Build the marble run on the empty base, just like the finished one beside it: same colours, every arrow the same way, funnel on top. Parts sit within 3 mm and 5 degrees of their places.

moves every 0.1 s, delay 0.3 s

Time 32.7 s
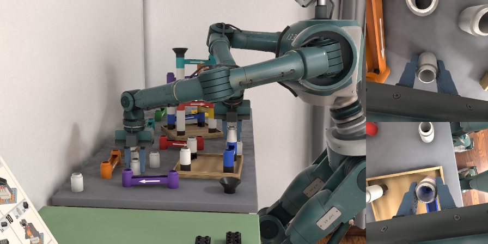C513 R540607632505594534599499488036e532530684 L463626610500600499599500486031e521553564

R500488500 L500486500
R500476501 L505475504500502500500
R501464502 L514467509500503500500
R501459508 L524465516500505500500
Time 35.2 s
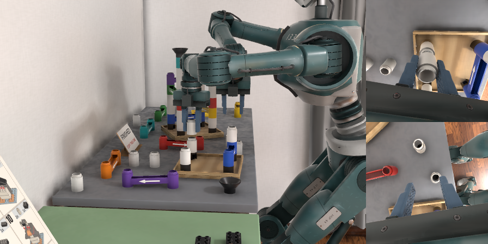C513 R543592659505594534599499488045e535519713 L507602638500600499592500461031e519543563

L500504500
L500504500
L500504500
hold
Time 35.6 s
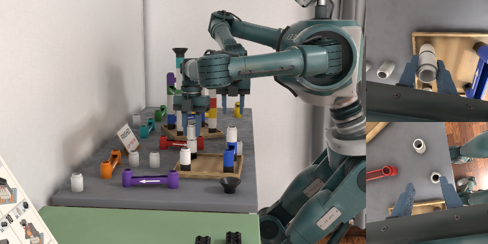C513 R543592659505594534599499488045e535519713 L507606638500600499592500461031e520544563

hold
L500501500500500500514
hold
hold
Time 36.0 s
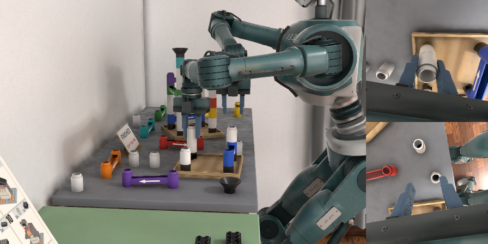C513 R543592659505594534599499488045e535519713 L507607638500600499592500461031e520545563

hold
R500495500500501500500
R501487500500502500500e503489501
R501475500500504500500
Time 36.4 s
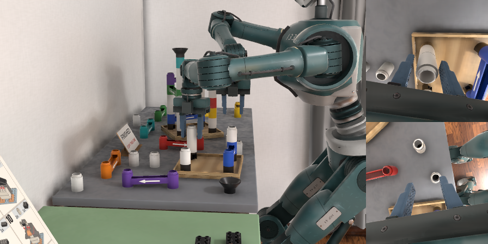C513 R543592659505594534599499488045e535519713 L507607638500600499592500461045e520545563

R500463500500506500500
R500455500499509500500
R501449499499511500500
R501446500499514500500e516472507 L500496500
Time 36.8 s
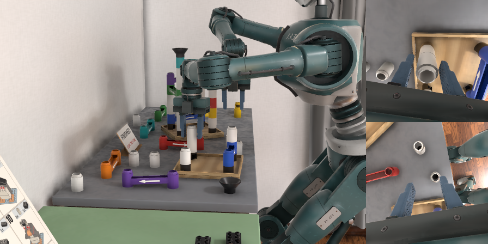C513 R543586659506594534599499485045e537515714 L507607638500600499592500461045e520545563

R501446500498517500500e523463506 L500488500
R502448505498520501500e525465511 L500477500500499500500
R504452514498521501500e524475519 L500466500500498500500
R505465527498522501500 L500460501500492499500
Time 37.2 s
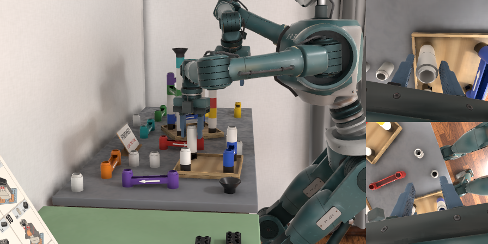C513 R543565659511595531595499469045e542505717 L507607638500600499592500461045e520545563

R506481539498523502500 L500458503500483499500
R507497547499524502500 L501462507500475500500
R508509549499524501500 L503472512500469500500
R507515549499523501500 L504488518500466500500
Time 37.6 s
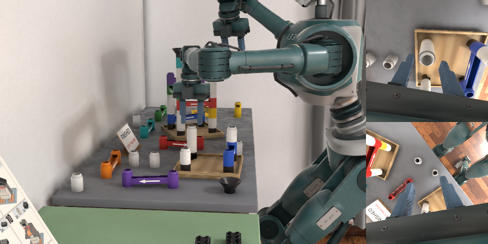C513 R545545665518596523581499442045e553493726 L507594638500600500594500466045e519539563

R507518550499523502500e537522546 L505506524500465500500
R507518550499523503500e541524542 L504522529500465500500
R507518550499523503500e542528538 L500532533500464500500
R506518550500523502500 L495535535500464500500
